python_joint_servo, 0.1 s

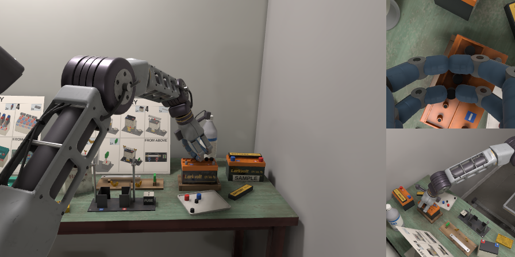R joints -66 43 62 -21 56 140, 709 678 99, 41 19 -89, 42 -91 0, 0, tips 18 -8 130, 18 5 130, -18 12 131, -18 -12 130. Torso joints 213. Camera 565 -303 454, 11 96 -25, 99 -10 4
arm.servo_j([-1.147, 0.751, 1.085, -0.373, 0.970, 2.446])
arm.gripper.move(0.000)
arm.move_thumb(0.018, -0.008, 0.130)
arm.move_index(0.018, 0.005, 0.130)
arm.move_middle(-0.018, 0.012, 0.131)
arm.move_ring(-0.018, -0.012, 0.130)
torso.move(0.213)

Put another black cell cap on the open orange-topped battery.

arm.servo_j([-1.146, 0.751, 1.097, -0.375, 0.959, 2.451])
arm.move_thumb(0.018, -0.006, 0.129)
arm.move_index(0.018, 0.003, 0.129)
arm.move_middle(-0.018, 0.008, 0.128)
arm.move_ring(-0.018, -0.008, 0.129)
